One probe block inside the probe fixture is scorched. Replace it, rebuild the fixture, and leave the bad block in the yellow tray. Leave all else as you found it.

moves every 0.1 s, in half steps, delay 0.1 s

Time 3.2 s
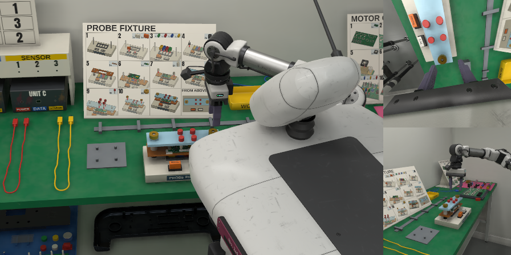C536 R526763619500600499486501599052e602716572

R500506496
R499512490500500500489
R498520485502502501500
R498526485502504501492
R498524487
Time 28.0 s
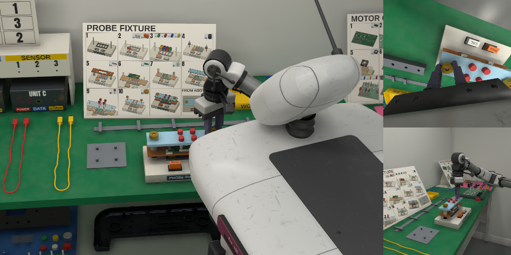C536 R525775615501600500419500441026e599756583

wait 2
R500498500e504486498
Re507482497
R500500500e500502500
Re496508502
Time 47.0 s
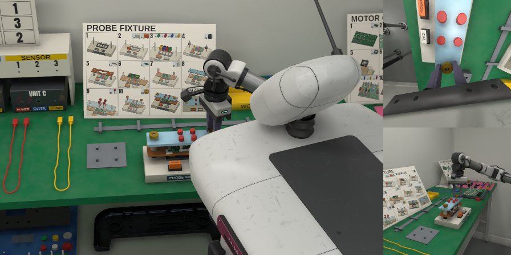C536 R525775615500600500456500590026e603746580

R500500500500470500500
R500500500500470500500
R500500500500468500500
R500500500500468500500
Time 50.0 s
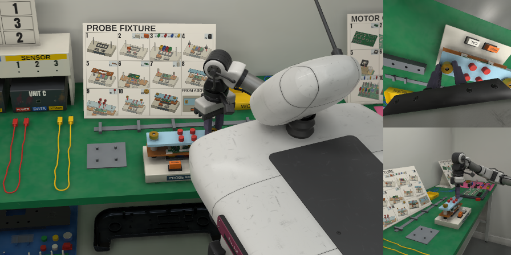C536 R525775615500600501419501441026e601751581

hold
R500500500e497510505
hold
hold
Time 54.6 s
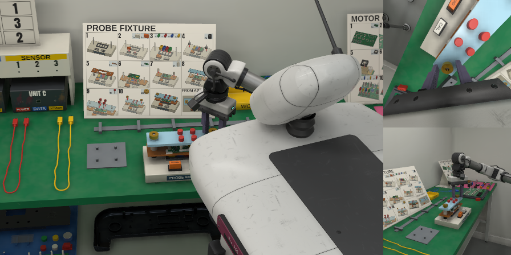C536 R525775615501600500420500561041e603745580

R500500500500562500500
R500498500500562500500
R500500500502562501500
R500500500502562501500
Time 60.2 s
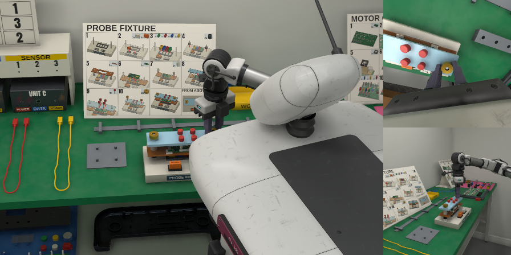C536 R525774615500600500581500559026e605733577

R500500500500430500500
R500500500500420500500
R500500500500420500500
R500500500500420500500
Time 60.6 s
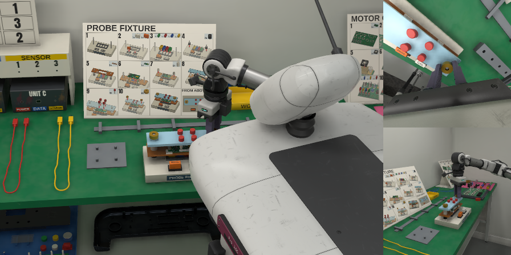C536 R525774615500600500547500588026e605736578

R500500500500420500500
R500500500500420500500
R500500500500420500500
R500500500500418500500
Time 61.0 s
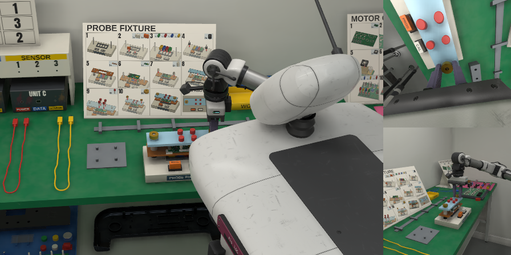C536 R525774615500600500490500599026e604740578

R500500500500418500500
R500500500500420500500
R500500500500420500500
R500500500500420500500
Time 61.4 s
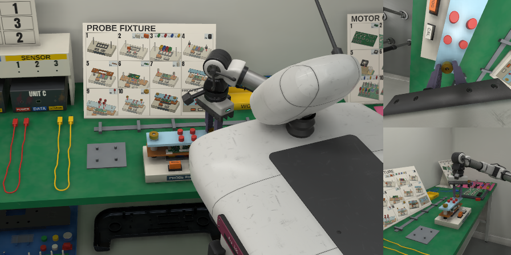C536 R525774615500600500435500576026e604743579

R500500500501420498500
R500500500501420498500
R500500500500420500500
R500500500500420500500
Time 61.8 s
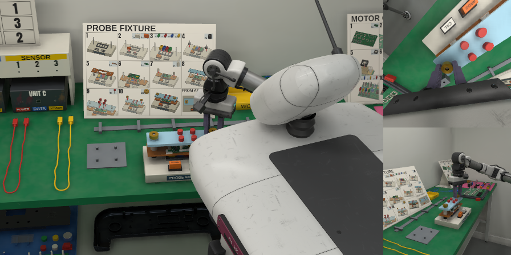C536 R525774616501600501404500527026e603745580

R500500500500418500500
R500500500500418500500
R500500500500420500500
R500500500501436498500
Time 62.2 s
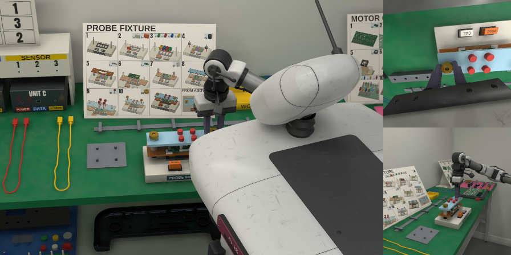C536 R525774616500600501405500467026e603748580

R500500500501466498500
hold
hold
R500500500500500500500
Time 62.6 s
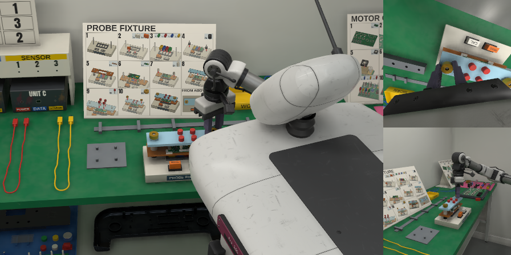C536 R525774616500600501419501441026e602748581

hold
R500498500e505488496
Re505482496
R500496500
R500500500
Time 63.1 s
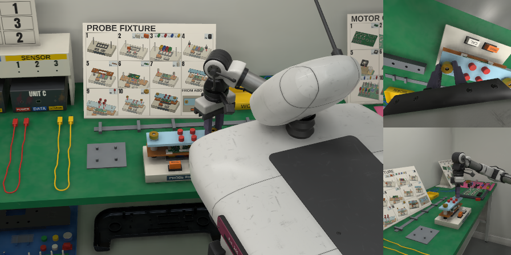C536 R525774616500600501419501441026e603747580

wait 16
R500500500500500500515
hold
hold
hold
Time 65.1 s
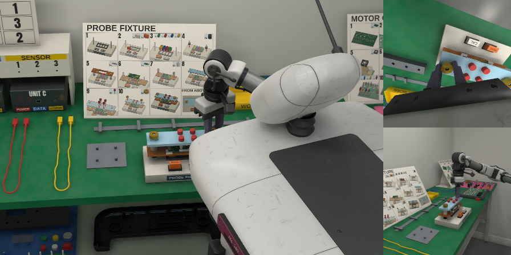C536 R525774616500600501419501441032e603746580

hold
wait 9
R500500500500512500500
R500500500500536500500
R500500500500554500500
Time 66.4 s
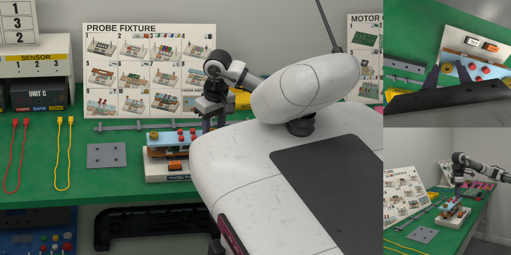C536 R525774616500600501417501444041e603746580

R500500500500562500500
R500500500500562500500
R500500500500562500500
R500500500499562502500
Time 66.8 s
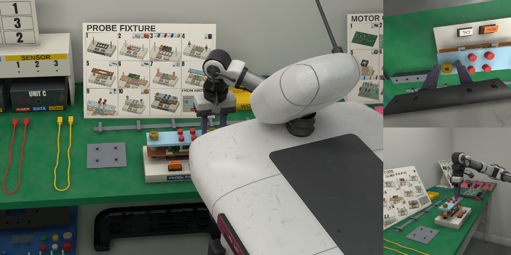C536 R525774616501600501401501483041e603744580

R500500500499562502500
R502500501500562500500
R500500500500562500500
R501500498500562500500
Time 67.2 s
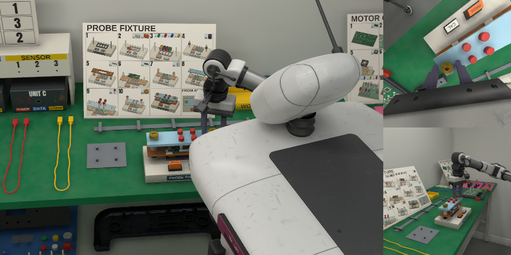C536 R525774616501600500404501529041e604741579

R501500498500562500500
R498500499502562501500
R497500501502562501500
R500500500500562500500
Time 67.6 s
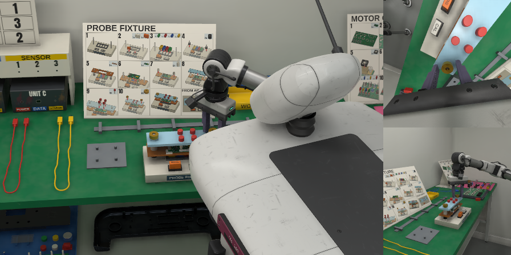C536 R525774615501600500428500569041e604739578

R500500500500562500500
R500500500500562500500
R502500501499562502500
R502498501499564502500
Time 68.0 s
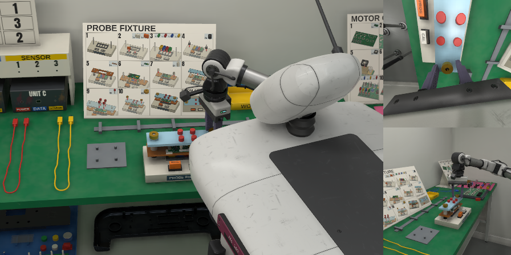C536 R525774615501600500466500594041e604735578

R500500500500564500500
R498500499500562500500
R498500499500562500500
R500500500500562500500
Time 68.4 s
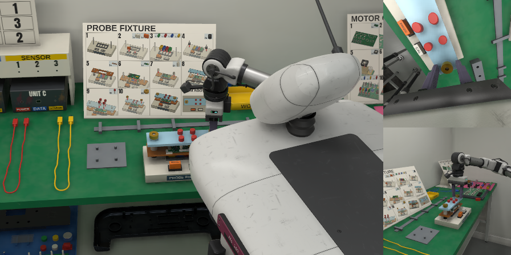C536 R525774615500600500513500599041e605732576

R500500500500562500500
R500500500502562501500
R500500500502562501500
R501500498500562500500
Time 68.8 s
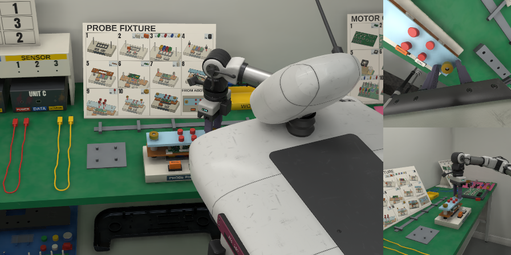C536 R525774615500600500556500583041e605728575

R500500500500550500500
R500500500500526500500
hold
hold
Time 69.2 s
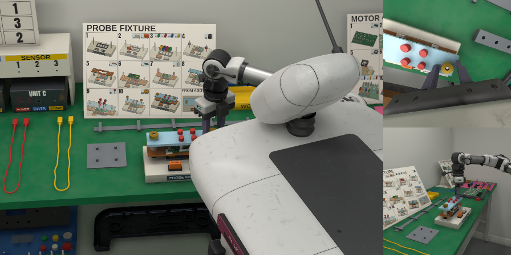C536 R525774615500600500581500559041e605725574

hold
hold
R502500501
hold
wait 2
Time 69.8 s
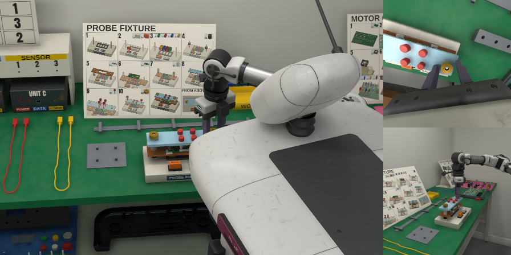C536 R525774615500600500581500559041e605725574

R500500500500500500497
hold
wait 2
R500500500500500500497
hold
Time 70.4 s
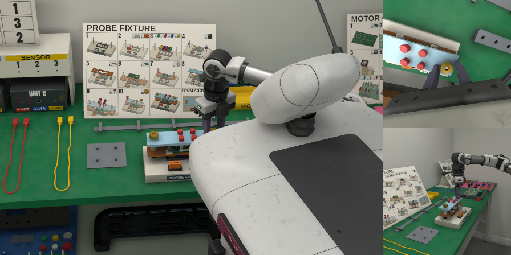C536 R525774615500600500581500559035e605726574

R500500500500500500497
hold
R500500500500500500497
hold
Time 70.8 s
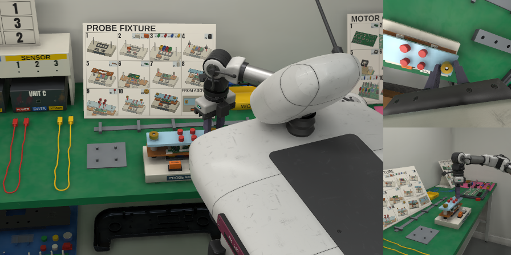C536 R525774615500600500581500559029e605725574

R500500500500500500497
hold
R500500500500500500497
hold
hold
hold
hold
R500500500500500500497
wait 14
R500500500500486500500
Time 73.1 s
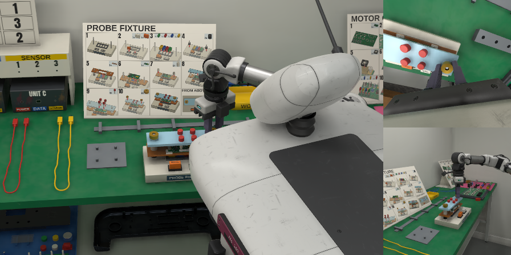C536 R525774615500600500581500559026e605726574

R500500500500454500500
R500498500500428500500
R500498500500420500500
R500498500500420500500
